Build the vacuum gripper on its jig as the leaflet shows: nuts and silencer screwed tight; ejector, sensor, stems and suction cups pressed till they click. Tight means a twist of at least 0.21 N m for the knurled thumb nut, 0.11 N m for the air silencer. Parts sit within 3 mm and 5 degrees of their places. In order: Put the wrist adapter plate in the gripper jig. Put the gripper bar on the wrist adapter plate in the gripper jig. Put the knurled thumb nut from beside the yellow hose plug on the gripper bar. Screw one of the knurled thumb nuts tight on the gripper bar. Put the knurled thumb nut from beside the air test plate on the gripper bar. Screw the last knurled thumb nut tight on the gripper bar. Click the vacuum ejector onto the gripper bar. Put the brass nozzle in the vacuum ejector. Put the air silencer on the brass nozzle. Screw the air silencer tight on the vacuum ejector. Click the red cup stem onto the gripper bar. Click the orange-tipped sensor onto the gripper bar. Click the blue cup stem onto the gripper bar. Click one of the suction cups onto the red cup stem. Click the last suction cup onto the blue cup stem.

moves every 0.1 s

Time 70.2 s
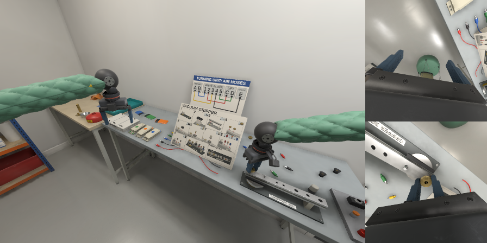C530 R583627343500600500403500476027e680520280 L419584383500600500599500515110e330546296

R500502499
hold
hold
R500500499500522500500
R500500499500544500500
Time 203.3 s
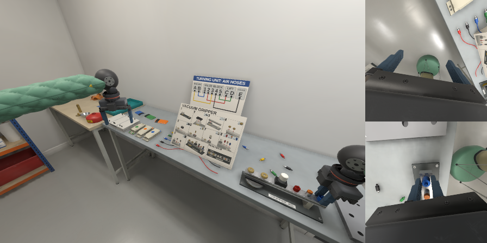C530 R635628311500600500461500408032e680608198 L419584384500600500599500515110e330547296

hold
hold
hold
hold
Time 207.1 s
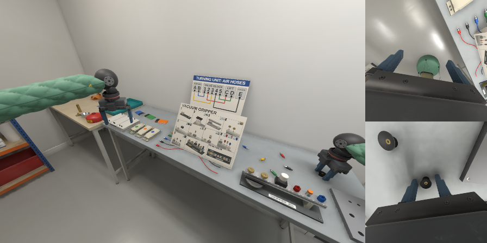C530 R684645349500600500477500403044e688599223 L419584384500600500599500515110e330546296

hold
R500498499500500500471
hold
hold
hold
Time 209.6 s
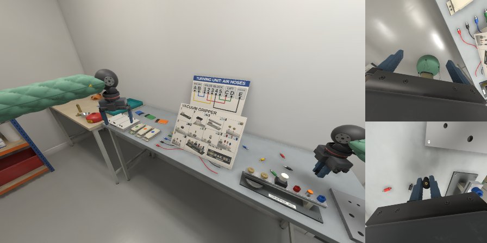C530 R655626337501600500477500403018e687602218 L419584384500600500599500515110e330546296

R442478472e502497504
R444480473e503495507
R447486475e503495510
R454493478e503494510
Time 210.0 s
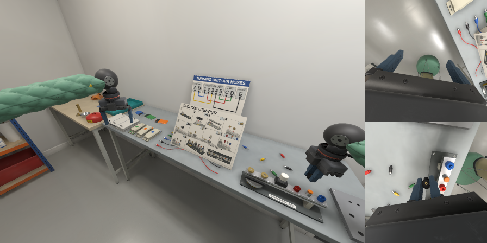C530 R635619327501600500477501403018e687601219 L419584384500600500599500515110e330546296

R465499483
R474502488
R482502492
R487500494
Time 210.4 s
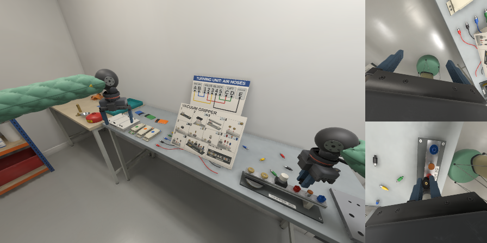C530 R621619321500600500477500403018e687601221 L419584384500600500599500515110e330546296

R492500495
R496501497
R498501498
hold
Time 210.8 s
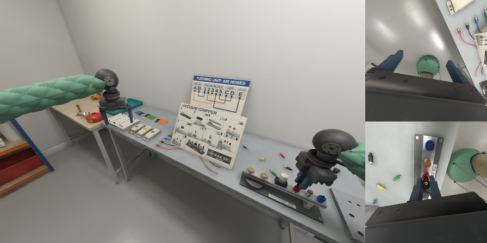C530 R619620320500600500477500403018e687601221 L419584384500600500599500515110e330546296

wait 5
R500499499
hold
R500501498
R500502498
R500502498
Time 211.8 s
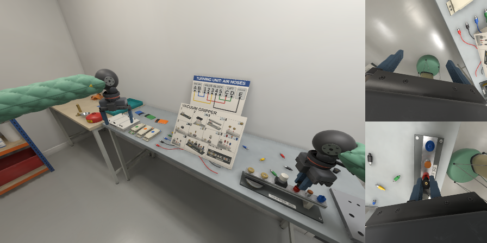C530 R619621320500600500477500403018e687601220 L419584384500600500599500515110e330546296

R499502499
R499502499
hold
hold
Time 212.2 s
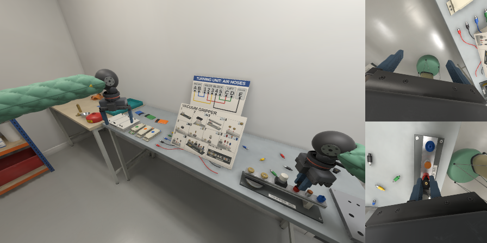C530 R620622320500600500477500403018e687602220 L419584384500600500599500515110e330546297

R499500499
R499498499
hold
hold
hold
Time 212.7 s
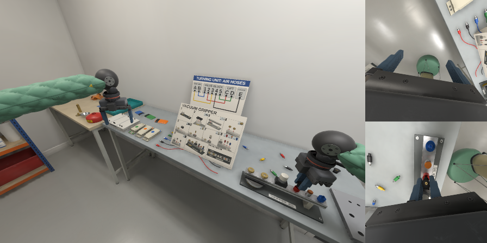C530 R619622320500600500477500403018e687602220 L419584384500600500599500515110e330546296

hold
hold
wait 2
R500497499
R500496499
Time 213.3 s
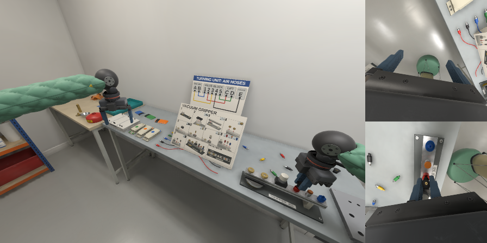C530 R619621320500600500477500403018e687602220 L419584384500600500599500515110e330546296

hold
R501498498
R501500498
R500503498
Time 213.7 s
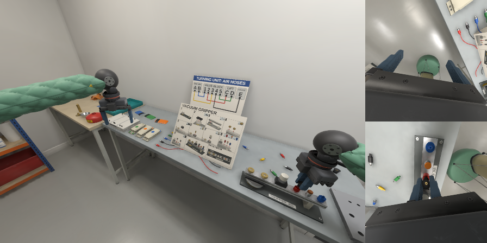C530 R620621320500600500477500403018e687602219 L419584384500600500599500515110e330546296

R499504499
R499504499
hold
hold
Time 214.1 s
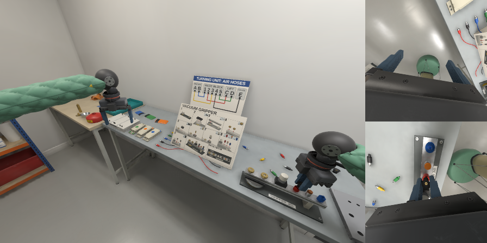C530 R620622320500600500477500403018e687602220 L419584384500600500599500515110e330547297

R499498499
R499498499
hold
hold
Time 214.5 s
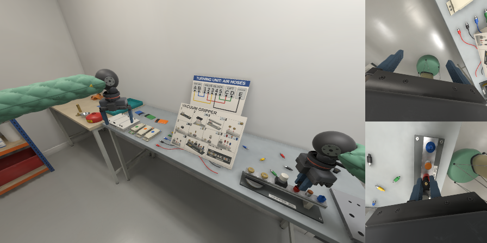C530 R620622320500600500477500403018e687602219 L419584384500600500599500515110e330546296

hold
hold
R499503499
R500507499
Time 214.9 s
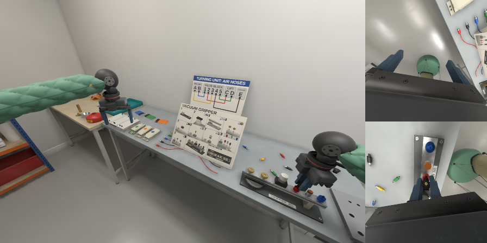C530 R620622320500600500477500403018e687602219 L419584384500600500599500515110e330546296

R500509499
R500510500
R499509500
R499509499500500500500
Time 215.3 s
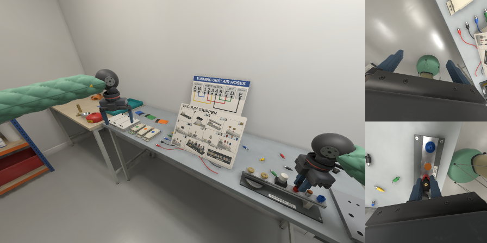C530 R620624321500600500477500403019e687603219 L420584384500600500599500515110e331547297

R500507499
R500504499
R501500499
R501495498
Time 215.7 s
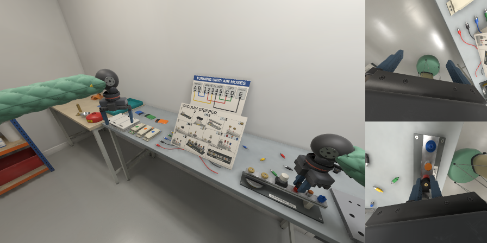C530 R620625320500600500477500403020e687603218 L419584384500600500599500515110e330546296

hold
R501495498
hold
hold
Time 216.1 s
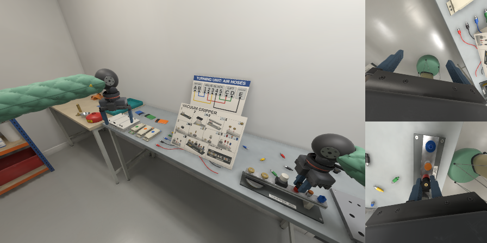C530 R620624320499600500477500403021e687603218 L419584384500600500599500515110e330546296

R499496499500500499517
R498497499
hold
hold
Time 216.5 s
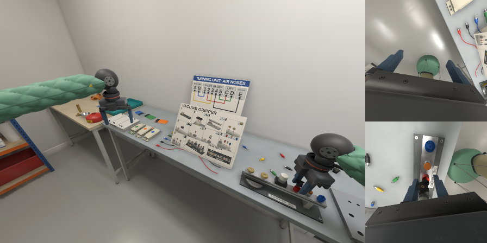C530 R619624320500600500477500403037e687603219 L419584384500600500599500515110e330546296

R499498500
hold
hold
hold
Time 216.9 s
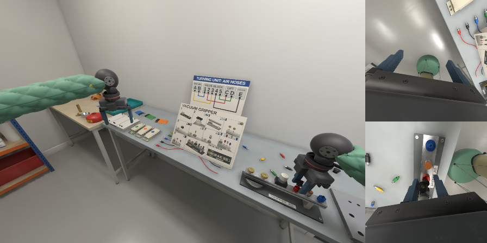C530 R619624320500600500477500403037e687602219 L419584384500600500599500515110e330546296

R499491498
R499484499
R500480499
R499481499
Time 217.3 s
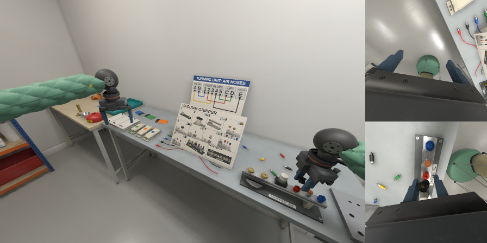C530 R619618320500600500477500403037e687602221 L419584384500600500599500515110e330546296

R499485499
R499491499e504492506
hold
hold
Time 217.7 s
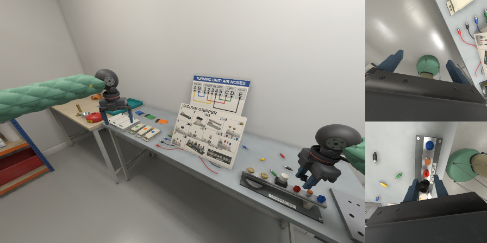C530 R619616320500600500477500403037e688601222 L419584384500600500599500515110e330546296

hold
R499498499500500500477
hold
hold
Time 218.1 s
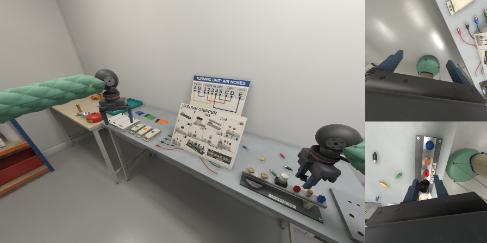C530 R619615320500600500477500403037e688601223 L419584384500600500599500515110e330546296

hold
hold
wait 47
R500500498
R500502498
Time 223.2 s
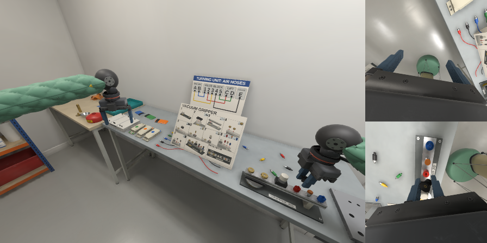C530 R619616320500600500477500403026e688601222 L419584384500600500599500515110e330546296

R499505499
R499508499
R499509499
R499508499
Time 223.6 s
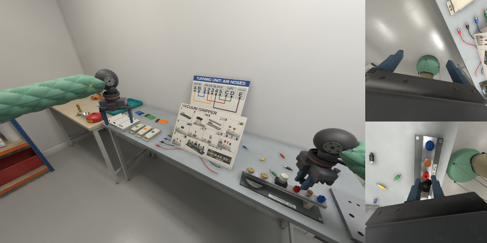C530 R619620320500600500477500403026e687602221 L419584384500600500599500515110e330546296

R499505499
R500503499
hold
R499500498
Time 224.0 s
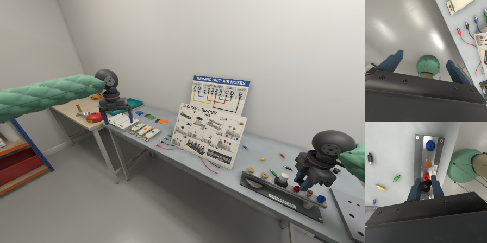C530 R619621320500600500477500403026e687602220 L419584384500600500599500515110e330546296

R499499498
hold
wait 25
R499501500
R500503501
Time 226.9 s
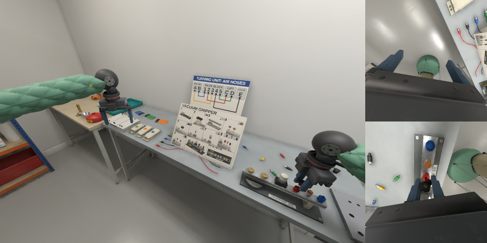C530 R619622320500600500477500403026e687602220 L419584384500600500599500515110e330546296

R500504501
R500503500
hold
R500499499501500500510
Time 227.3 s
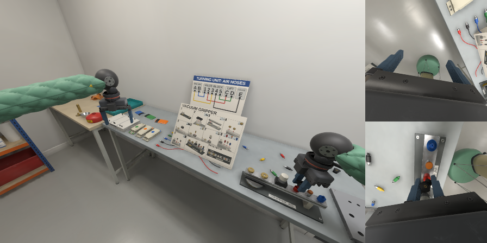C530 R619624321500600500477500403026e687602220 L419584384500600500599500515110e330546296

R500499499500500500508
R499499499500500500500
R499498499
hold
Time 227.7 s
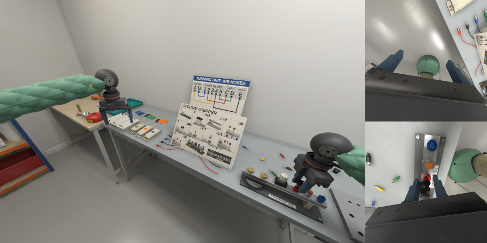C530 R619624321500600500477500403034e687603220 L419584384500600500599500515110e330546296

hold
hold
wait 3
R499499499
R499501499
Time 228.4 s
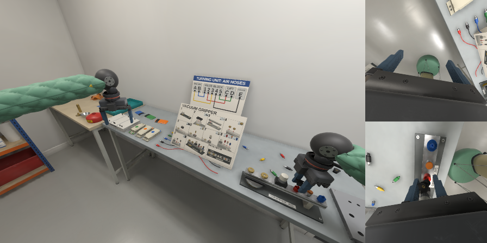C530 R619624321500600500477500403034e687603220 L419584384500600500599500515110e330546296

R500501498
R500501498
R499501499
R499501499
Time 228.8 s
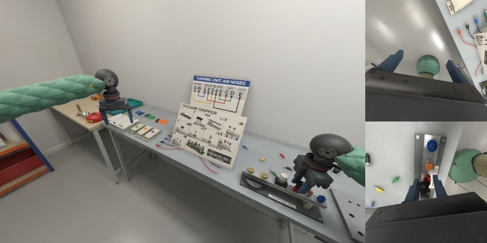C530 R620625321500600500477500403034e687603219 L419584384500600500599500515110e330546296

hold
R499500498
R499500499
hold
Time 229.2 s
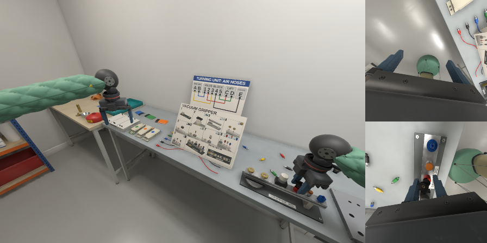C530 R619626321500600500477500403034e687603219 L419584384500600500599500515110e330546296

hold
hold
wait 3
R499498498
R499497497500500500496
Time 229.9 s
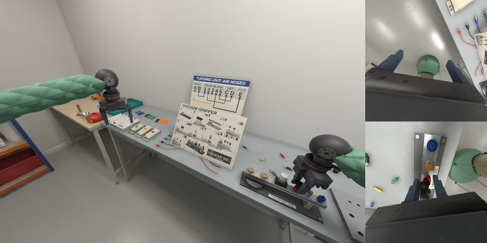C530 R619626321500600500477500403034e687603219 L419584384500600500599500515110e330546296

R499496497
R499496497500500500493
R499496497
hold
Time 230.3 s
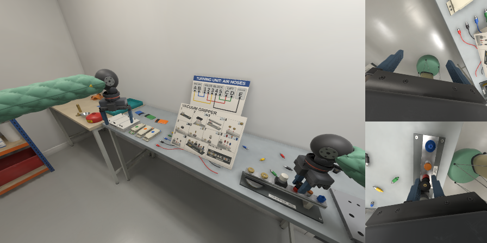C530 R619625320500600500477500403027e686603219 L419584384500600500599500515110e330546296

hold
R499498499500500500496
hold
hold
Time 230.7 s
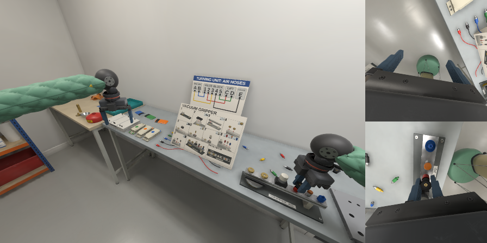C530 R619624320500600500477500403023e687603219 L419584384500600500599500515110e330546296

hold
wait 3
R500498498500500500496
hold
hold
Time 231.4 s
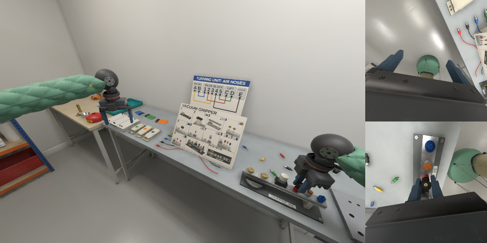C530 R619624320500600500477500403023e686604219 L419584384500600500599500515110e330546296

R499498499500500500505
R499500499
R499503499e503493503
R500504499
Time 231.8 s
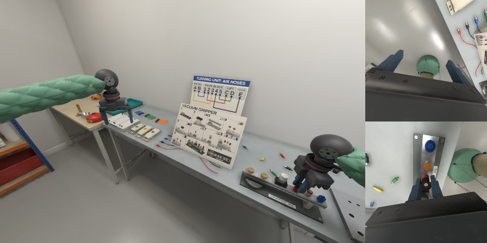C530 R619625320500600500477500403022e687603219 L419584384500600500599500515110e330547296

R500505499
R500506499
R500507498
R500505498
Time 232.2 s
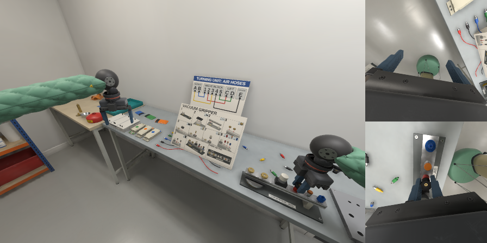C530 R620625321500600500477500403022e687603219 L420584384500600500599500515110e331547297

R500502498
R500499498
R499497498
hold
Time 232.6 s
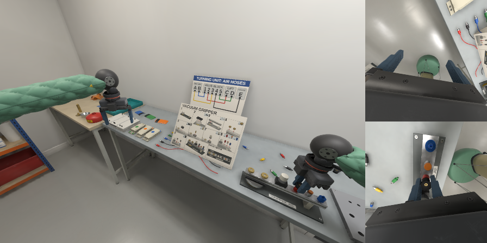C530 R619625320500600500477500403022e687603218 L419584384500600500599500515110e330546296

hold
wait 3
R500496498
R500495498
hold
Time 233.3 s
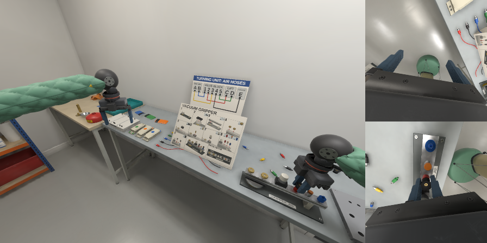C530 R619625320499600500477500403022e687603218 L419584384500600500599500515110e330546296

hold
R500496498501500499510
R500496498501500499505
hold
R499498499
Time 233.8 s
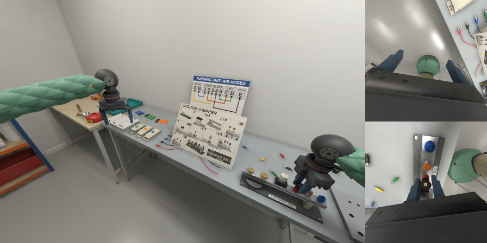C530 R620625320500600501477501403028e687603218 L419584384500600500599500515110e330546296

hold
hold
hold
hold
R499498499500500500511
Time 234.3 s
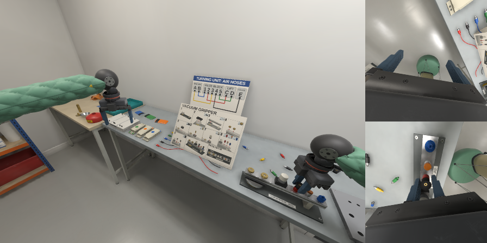C530 R619625320500600500477501403027e687603218 L419584384500600500599500515110e330546296

hold
hold
hold
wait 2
R500492498
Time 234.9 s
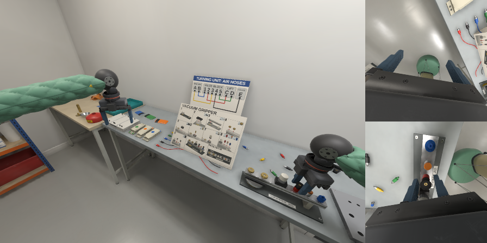C530 R619625320500600500477500403038e687603219 L419584384500600500599500515110e330546296

R500486498
R502480500
R505479502500500500506
R515482505
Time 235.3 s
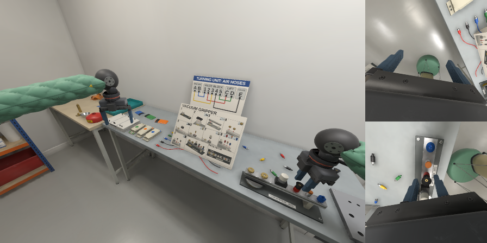C530 R620619320500600500477500403038e687603221 L419584384500600500599500515110e330546296

R525487509e502496502
R535493512500501500500e501497499
R540498515500503500500e501497498
R546502517500503500500
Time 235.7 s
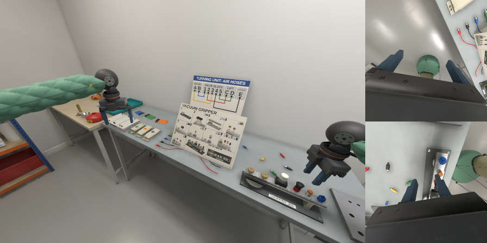C530 R631615325500600500476500403044e687603219 L419584384500600500599500515110e330546296

R551505519500503499500
R554509521500503499500
R555511521500504499500e502495504
R557513522501504499500e503492505
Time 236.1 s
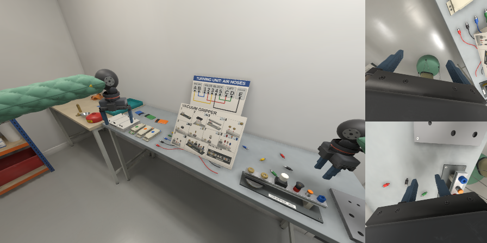C530 R656619334499600500471499404044e686604218 L419584384500600500599500515110e330546296

R556512521501504499500e504491508
R555512521500504499500e505490511
R556512521500504499500e505489514
R556513521501503499500e505488516
